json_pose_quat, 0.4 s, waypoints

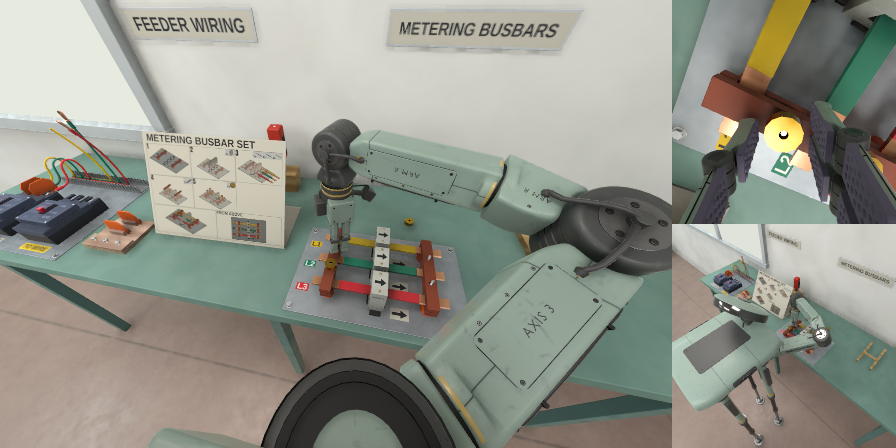R 600 93 80, -1 0 -100, -88 -47 0, 38. Base. Head 12 45. Camera 236 17 503, 69 15 -71, 21 -98 0
{"arm": {"position": [0.600, 0.093, 0.080], "rotation": [0.000, -0.856, 0.517, 0.004], "gripper": 0.038}, "base": [0.000, 0.000, 0.000], "head": [0.209, 0.784]}

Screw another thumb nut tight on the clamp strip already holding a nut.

{"arm": {"position": [0.600, 0.093, 0.078], "gripper": 0.019}}
